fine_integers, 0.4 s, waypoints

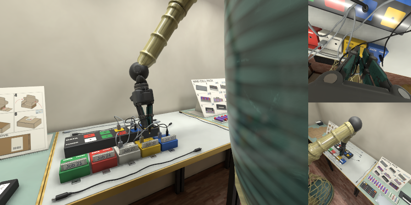R 570 -250 884, -28 10 -96, -36 -93 0, 11. Base. Camera 153 178 1096, 65 -74 -20, -75 -66 -2
57038,-24994,88421,-30076,5545,4556,1065,0,0,0

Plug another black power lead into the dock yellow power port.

56981,-24947,86757,-30065,5482,4443,0,0,0,0
